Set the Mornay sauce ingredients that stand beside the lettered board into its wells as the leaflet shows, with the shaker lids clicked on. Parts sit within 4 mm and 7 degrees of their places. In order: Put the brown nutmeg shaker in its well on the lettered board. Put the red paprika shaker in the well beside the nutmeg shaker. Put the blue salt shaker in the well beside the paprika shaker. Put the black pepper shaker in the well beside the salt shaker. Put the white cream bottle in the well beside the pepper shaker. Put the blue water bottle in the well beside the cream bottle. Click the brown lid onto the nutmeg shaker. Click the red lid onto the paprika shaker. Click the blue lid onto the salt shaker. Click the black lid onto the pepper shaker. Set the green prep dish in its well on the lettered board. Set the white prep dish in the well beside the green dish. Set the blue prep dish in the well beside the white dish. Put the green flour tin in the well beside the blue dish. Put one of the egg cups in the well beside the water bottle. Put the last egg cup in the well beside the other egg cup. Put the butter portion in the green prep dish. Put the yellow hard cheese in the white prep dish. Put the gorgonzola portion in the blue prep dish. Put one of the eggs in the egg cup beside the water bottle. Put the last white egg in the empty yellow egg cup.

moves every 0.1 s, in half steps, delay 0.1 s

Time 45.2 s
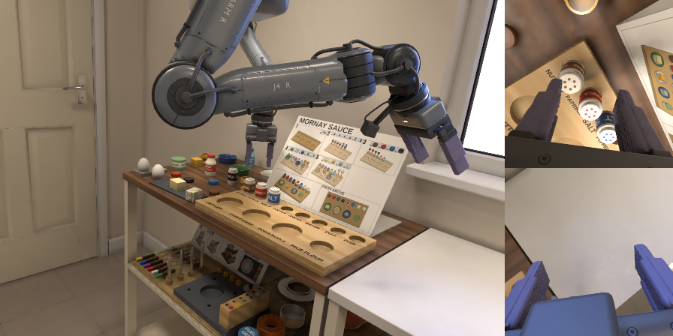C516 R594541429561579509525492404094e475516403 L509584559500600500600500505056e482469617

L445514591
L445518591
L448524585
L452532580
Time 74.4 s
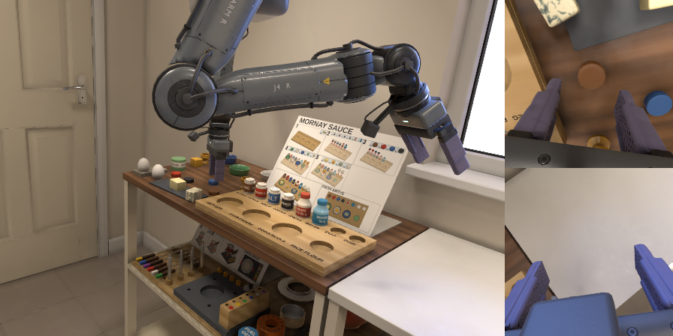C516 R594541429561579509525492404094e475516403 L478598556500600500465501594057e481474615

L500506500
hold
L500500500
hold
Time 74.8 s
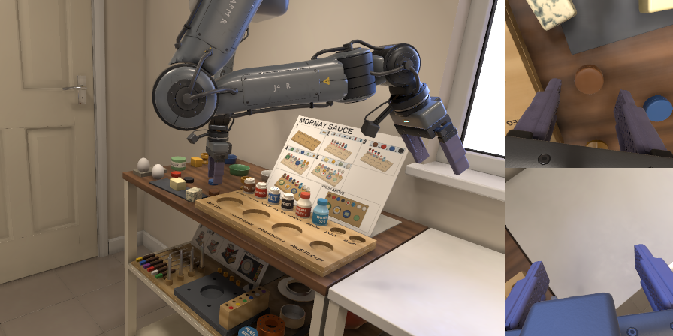C516 R594541429561579509525491404094e475516403 L478599556500600500464500593057e481475614

hold
L500520500
L500540500
L500550498
L502546500500500500467
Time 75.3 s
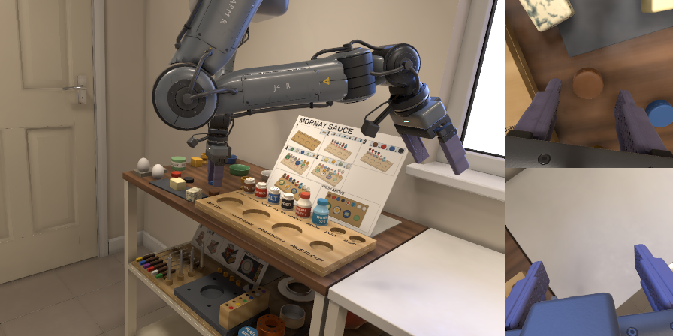C516 R594541429561579509525491404094e475516403 L478605556500600500464500593057e483480612

L500532500
L500514500
L500504500
hold
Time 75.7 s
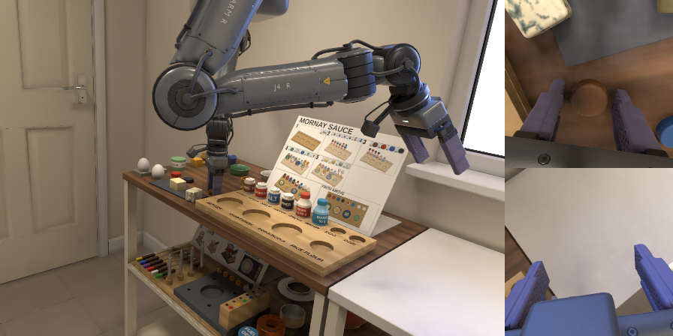C516 R594541429561579509525491404094e475516403 L478611556500600500464500593037e483483610

hold
hold
hold
L500484500
L500466500
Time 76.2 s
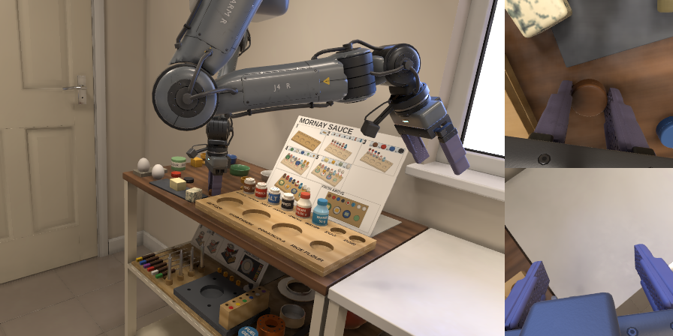C516 R594541429561579509525491404094e475516403 L478610556500600500464500593036e483482611

L502450498500506500500e495466518
L504440494500512498500e495460520
L513434483500522498500
L522432469500532500500
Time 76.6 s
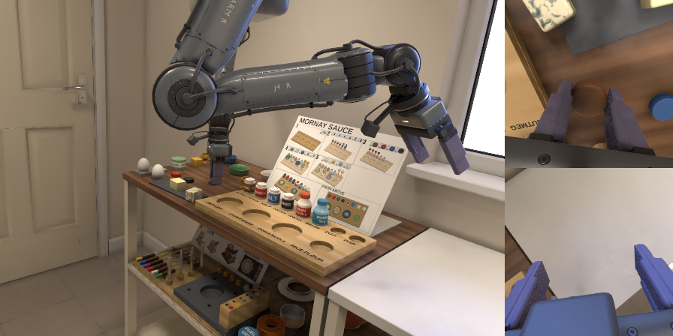C516 R594541429561579509525492404094e475516403 L479597555500600500474500596036e481474615

L538442460500536500500
L552458459500536500500
L566476467500534500500
L573490484500534500500
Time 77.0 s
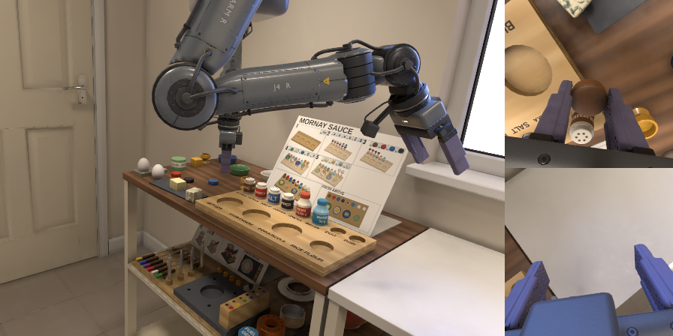C516 R594541429561579509525491404094e475516403 L490587546501600500501500600036e485473615

L576502506502536502500
L571510522502534502500e546502496
L553516523500522500500
L529516516500512500500
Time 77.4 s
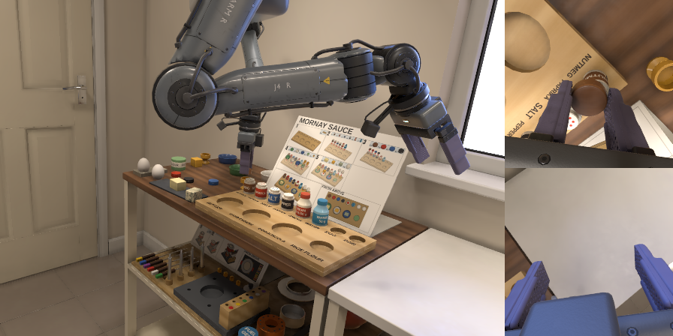C516 R595541429561579509525491404094e475516403 L505589549500600500524500597036e494474614

L512512509
L506508504
hold
hold
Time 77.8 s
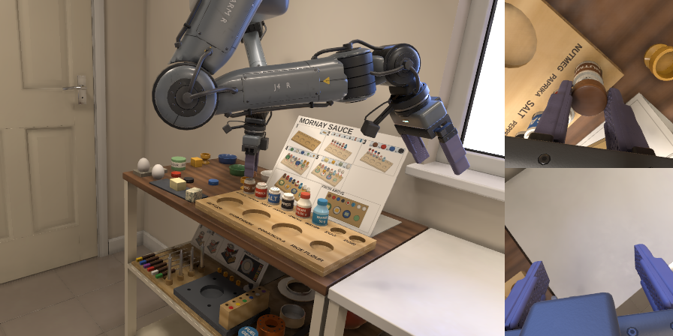C516 R594541429561579509525491404094e475516403 L507591551500600500526500597036e495475614

hold
L498506498
L498514498
L500518498
L500520500
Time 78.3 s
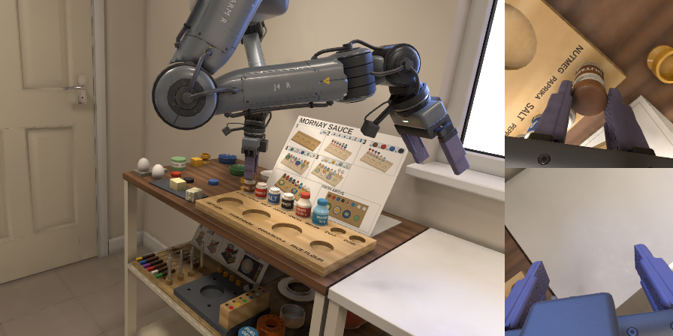C516 R594541429561579509525491404094e475516403 L506593550500600500526500597036e496476613

L500522500
L500522500
L500510500
L500500500
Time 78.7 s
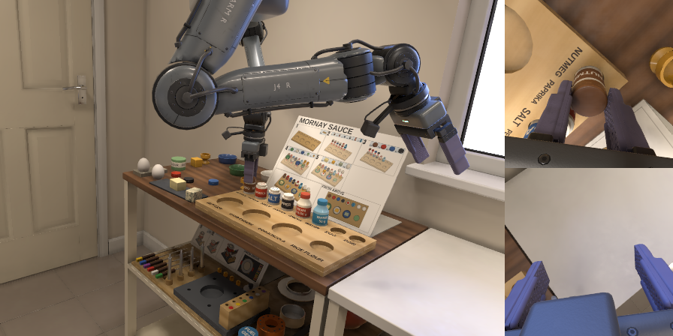C516 R594541429561579509525492404094e475516403 L506596550500600500526500597036e496478612

hold
hold
hold
L500500500500500500511
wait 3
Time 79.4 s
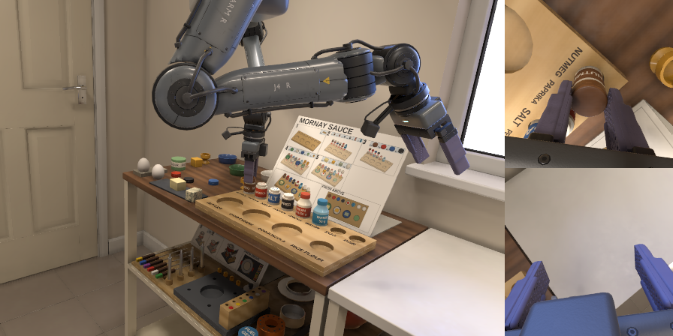C516 R594541429561579509525491404094e475516403 L506596550500600500526500597036e496478612

hold
hold
L500496500
L500486500
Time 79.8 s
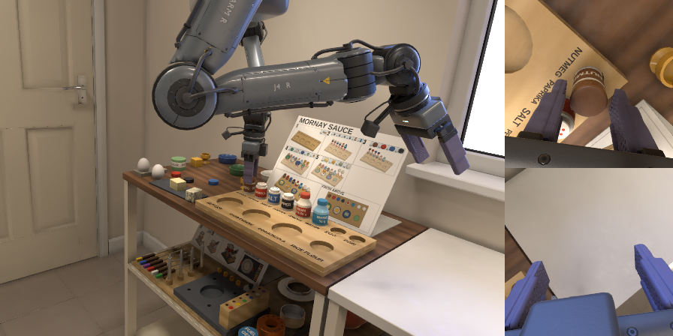C516 R594541429561579509525491404094e475516403 L506595550500600500526500597047e496477613

L500476500
L498476502
L492480506500500500510
L479480515500504500500
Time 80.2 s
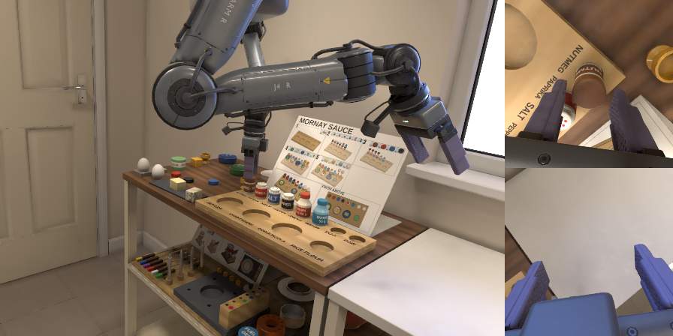C516 R594541429561579509525491404094e475516403 L506591551500600500526500597047e493474614

L463480524500508500500
L442486539500512500500
L425494550500514500500
L419498556500516500500
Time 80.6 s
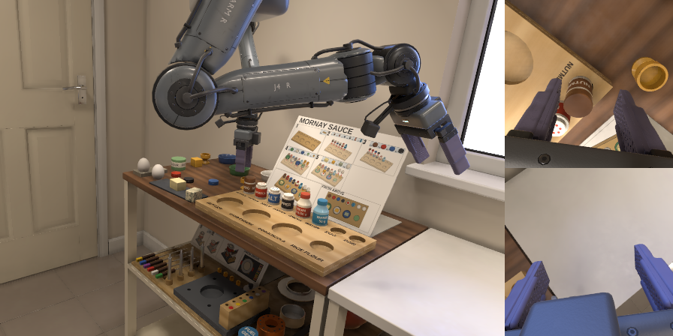C516 R594541429561579509525491404094e475516403 L496587557500600500533500594057e483465618

L419502556500518500500
L419506556500516500500
L419508556500516500500
L419510556500516498500
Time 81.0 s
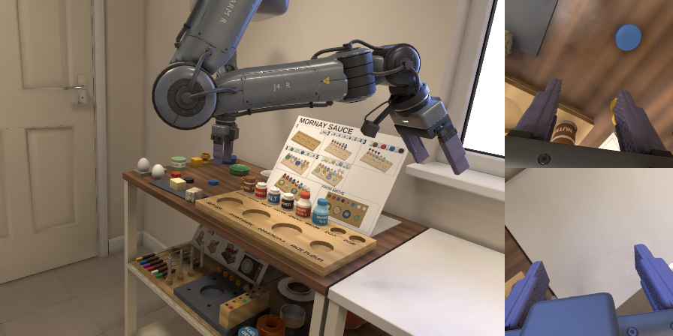C516 R594541429561579509525492404094e475516403 L478588570499600500544500590057e473456619

L419512556500516498500
L419514556500516500500
L419516554500516500500
L419518554500516500500
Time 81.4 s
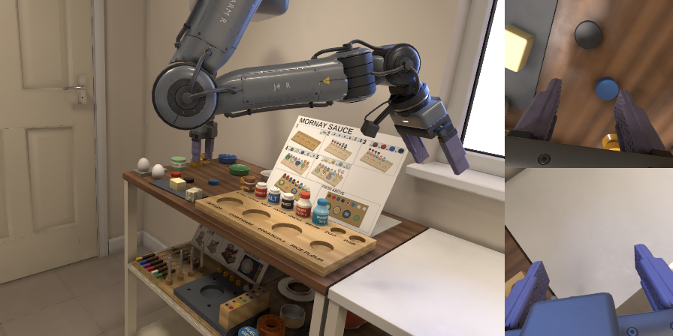C516 R594541429561579509525492404094e475516403 L460591583500600500555500583057e469454619

L421520552500516500500e486512495
L425524550500516500500e488522493
L434526545500514500500
L463524528500508500500
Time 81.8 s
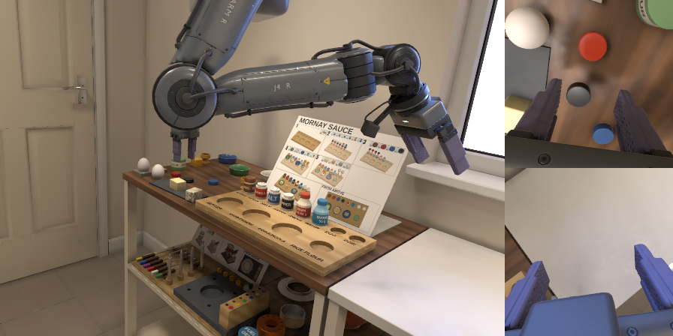C516 R594541429561579509525492404094e475516403 L443596594500600500565500576057e468459618

L481516513
L494510504
L498508502
hold
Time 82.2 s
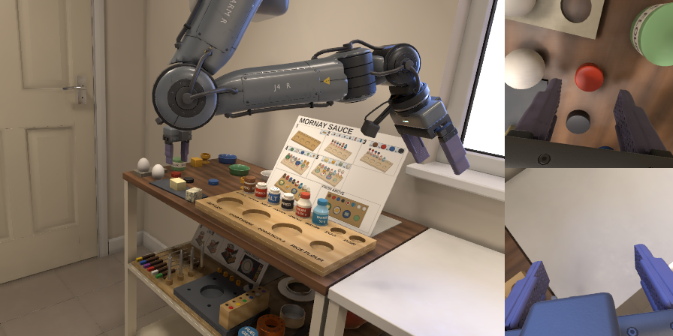C516 R594541429561579509525491404094e475516403 L439599597500600500567500574057e468463617

hold
hold
L500520498
L500540498
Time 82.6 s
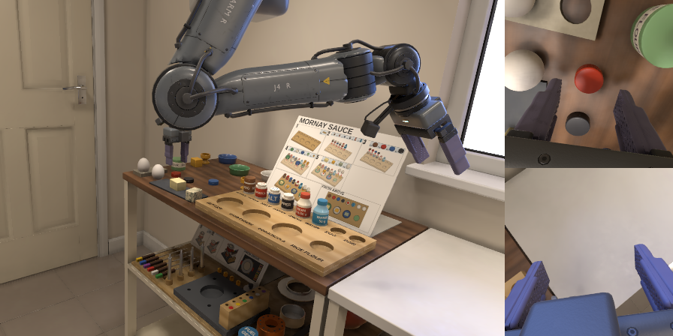C516 R594541429561579509525491404094e475516403 L439600597500600500567500574057e468464616

L502550498
L502548500500500500467
L500532500
L498514500
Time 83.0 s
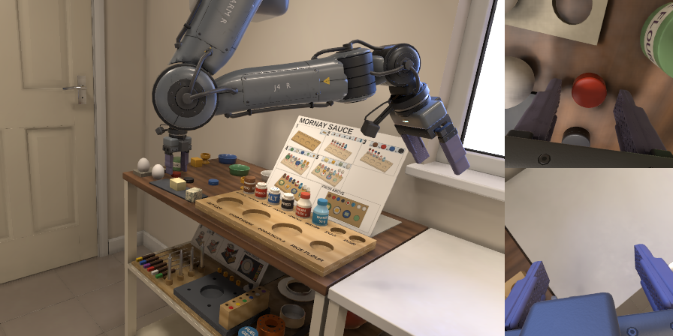C516 R594541429561579509525491404094e475516403 L439610597500600499567500574057e469474613

L498504502
hold
hold
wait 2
L500486500
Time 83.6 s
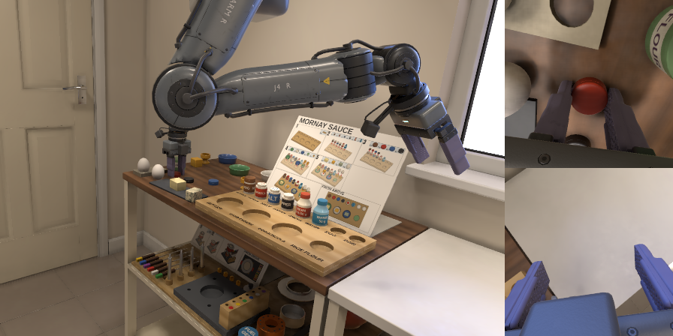C516 R594541429561579509525491404094e475516403 L439611597500600499567500574036e469474613

L502470500
L504458498
L510454493
L525452481
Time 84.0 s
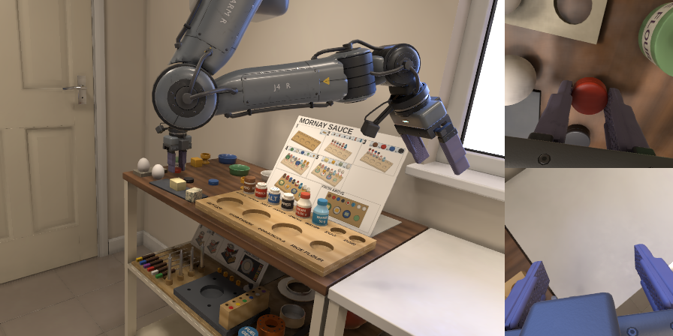C516 R594541429561579509525491404094e475516403 L440604596500600500567500574036e468466616

L542452470
L560458457
L571464448
L577472444
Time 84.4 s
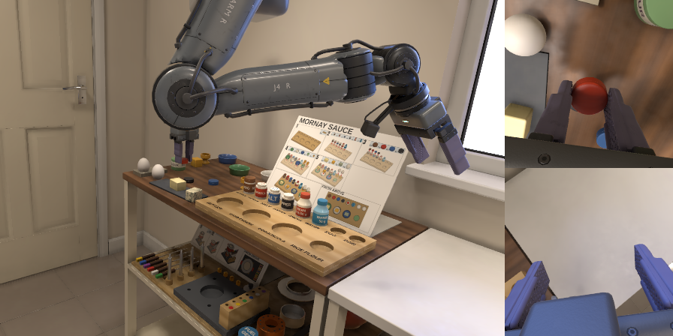C516 R594541429561579509525491404094e475516403 L450594589500600500567500574036e468456619

L579478444
L579482442
L581484442
L581488442
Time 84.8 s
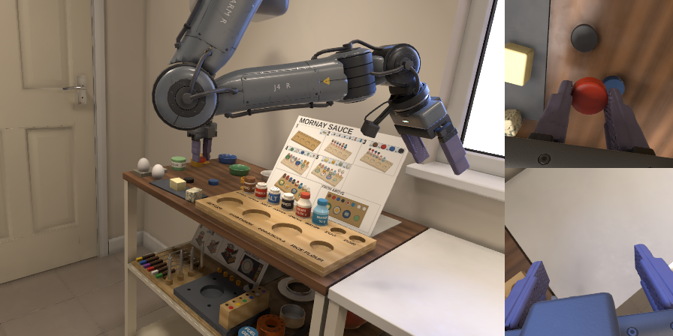C516 R594541429561579509525491404094e475516403 L468589576500600500567500574036e470455619

L579490442
L579492440e534534498
L581494440
L583496442
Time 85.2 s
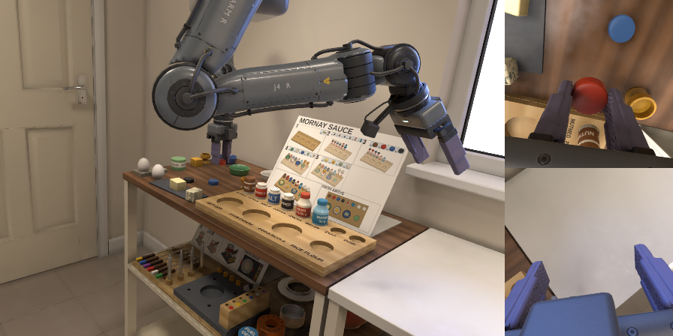C516 R594541429561579509525491404094e475516403 L485587563500600500567500574036e477463618

L581498442
L581500442
L579502442
L575508444
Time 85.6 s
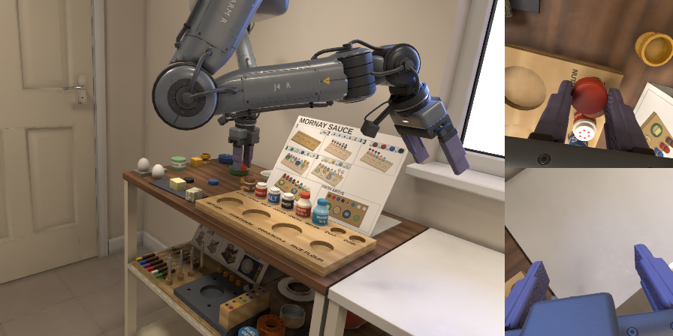C516 R594541429561579509525491404094e475516403 L504587550500600499567500574036e489475614

L567512451
L544514468
L519514485e529518483
L504512496e514508493
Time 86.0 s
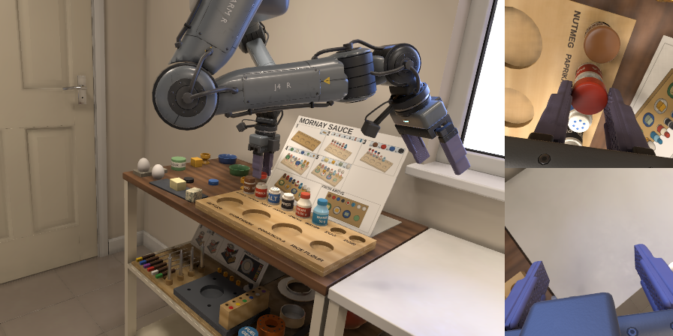C516 R595541429561579509525491404094e475516403 L516589541500600500567500574036e499484608

L502508500
hold
hold
L500506500
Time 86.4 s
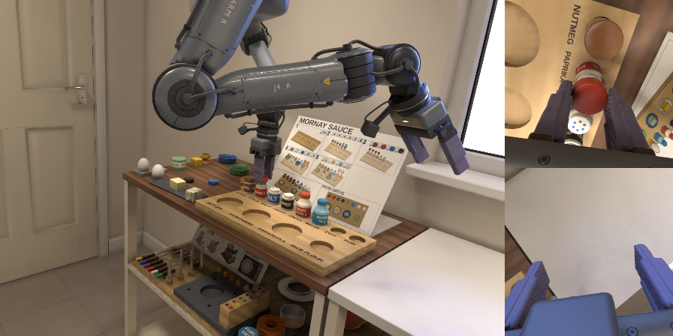C516 R594541429561579509525491404094e475516403 L516591540500600500567500574036e500484608

L500514500
L500520500
L500522500
L500522500
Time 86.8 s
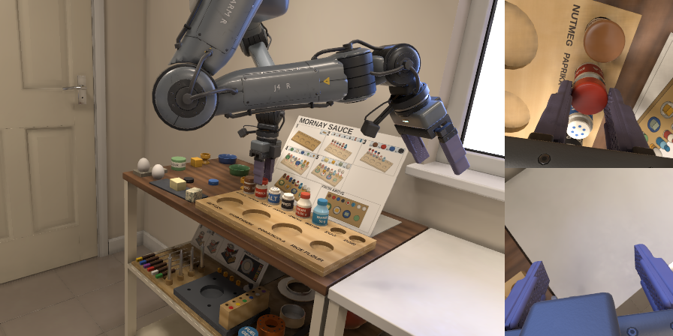C516 R594541429561579509525491404094e475516403 L516594540500600500567500574036e500486607

L500520500
L500510500
L500500500
L500498500
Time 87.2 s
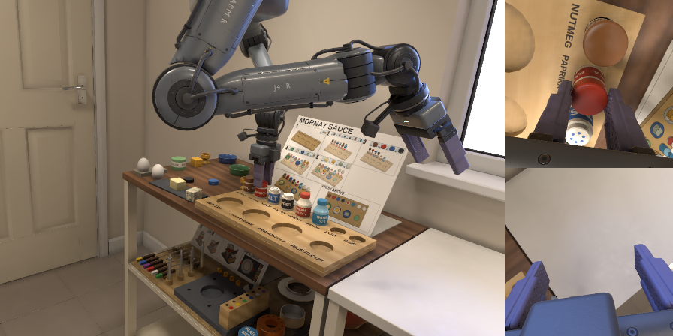C516 R594541429561579509525491404094e475516403 L516596540500600500567500574036e500486607

hold
hold
L500500500500500500511
hold
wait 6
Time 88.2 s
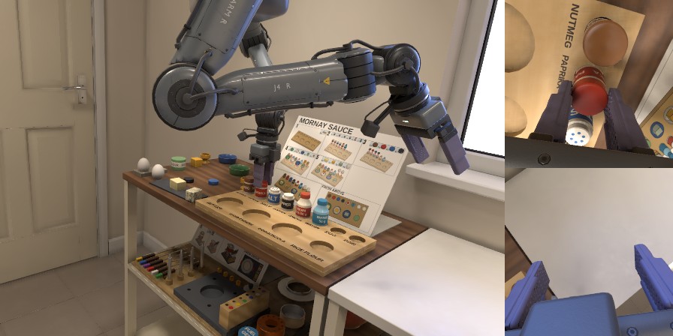C516 R594541429561579509525491404094e475516403 L516596540500600500567500574036e500486607

hold
hold
L500494500
L500482500
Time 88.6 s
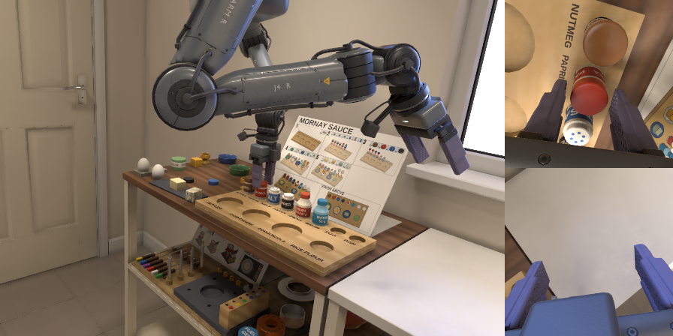C516 R594541429561579509525491404094e475516403 L516595540500600500567500574047e500486607

L496478504
L489480511
L471480527
L451478550
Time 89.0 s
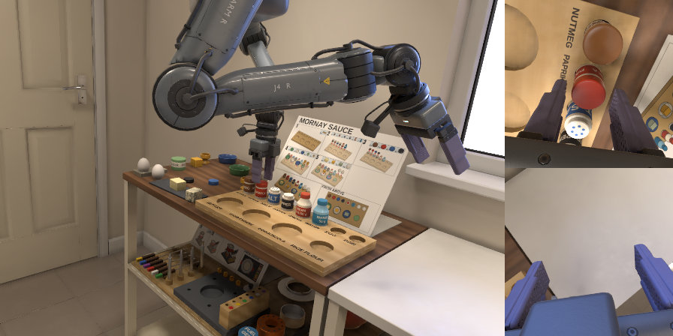C516 R594541429561579509525491404094e475516403 L515591542500600500567500574047e496482610

L437476565500500500510
L434478569
L435482567
L435486567
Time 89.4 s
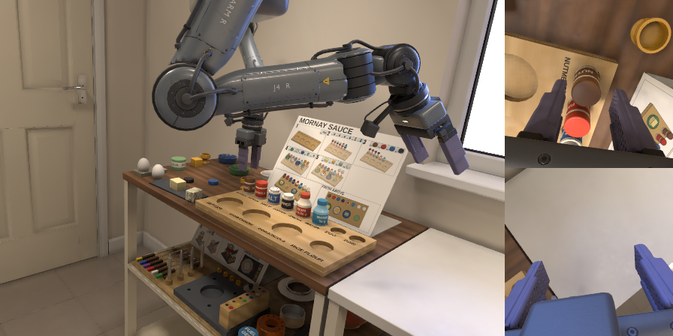C516 R594541429561579509525492404094e475516403 L501586556500600500567500574050e481466618

L432490569
L432496569
L436504567
L439516565
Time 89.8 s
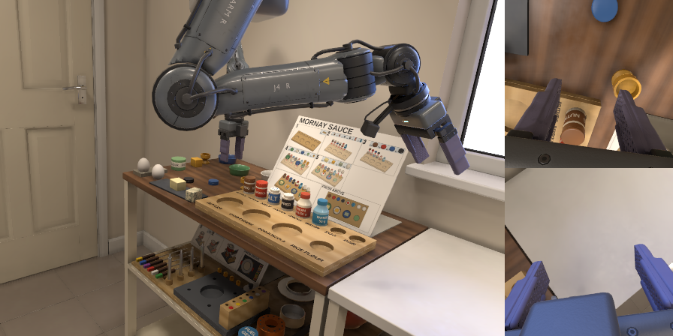C516 R594541429561579509525492404094e475516403 L486584571500600500567500574057e471453620

L447528553
L462536536
L479542523
L487548511
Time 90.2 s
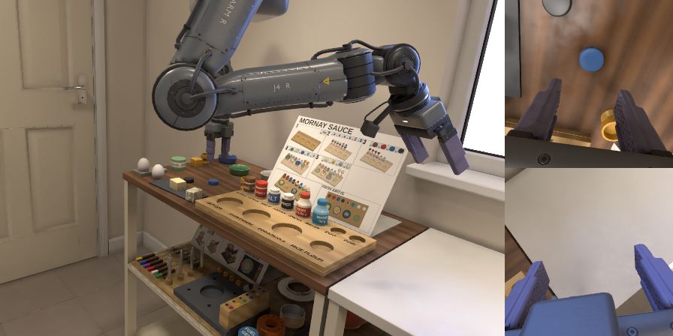C516 R594541429561579509525491404094e475516403 L476591582500600500567500574057e471455619

L494542506
L498530502
L500518502
hold
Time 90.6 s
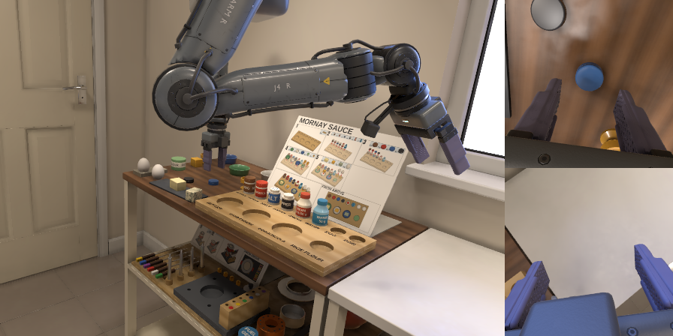C516 R594541429561579509525491404094e475516403 L475599583500600500567500574057e473461618

hold
hold
L500520500e514518497
L500540498
